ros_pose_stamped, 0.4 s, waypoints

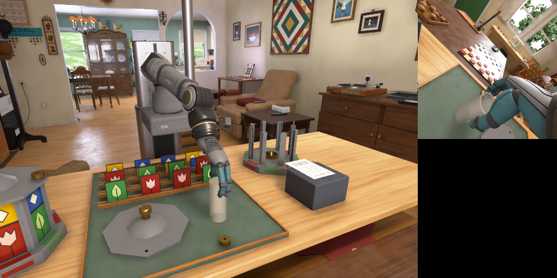R 717 -41 96, 0 0 -100, 100 -6 0, 52, tips 13 5 105, 18 71 105, 4 69 105. Base. Camera 1179 -257 381, -88 36 -32, 39 92 -2
pose: {position: {x: 0.7167, y: -0.0415, z: 0.0957}, orientation: {x: 0.727, y: 0.687, z: 0.000, w: 0.002}}
gripper: {position: 0.0522}
thumb: {thumb_x: 0.0127, thumb_y: 0.0053, thumb_z: 0.1048}
index: {index_x: 0.0176, index_y: 0.0711, index_z: 0.1055}
middle: {middle_x: 0.0035, middle_y: 0.0691, middle_z: 0.1053}
base: {forward: 0.0000, left: 0.0000, turn_left: 0.000}

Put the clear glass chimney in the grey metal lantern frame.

pose: {position: {x: 0.7170, y: -0.0412, z: 0.0933}, orientation: {x: 0.727, y: 0.687, z: 0.000, w: 0.002}}
gripper: {position: 0.0401}
thumb: {thumb_x: 0.0127, thumb_y: 0.0108, thumb_z: 0.1048}
index: {index_x: 0.0176, index_y: 0.0631, index_z: 0.1055}
middle: {middle_x: 0.0036, middle_y: 0.0612, middle_z: 0.1054}
